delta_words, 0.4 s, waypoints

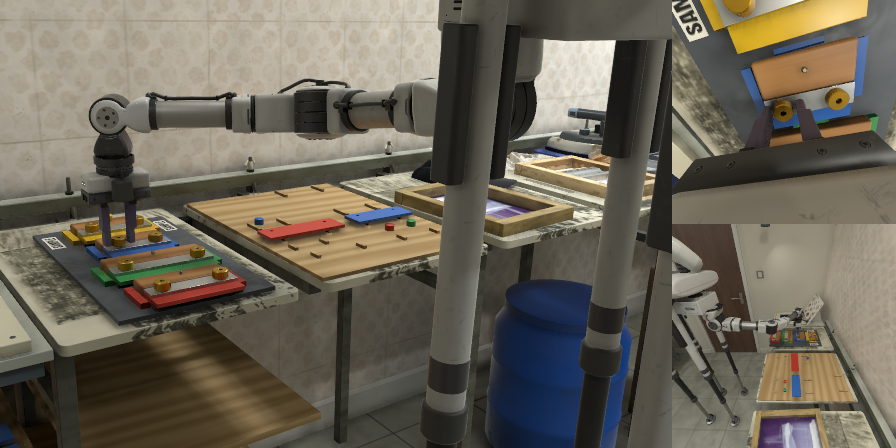R -383 429 1292, 0 100 0, 82 0 57, 33. Base. Camera 478, 1 29 96, 100 -3 0

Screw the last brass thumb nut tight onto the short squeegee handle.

R up 1 ccw 53
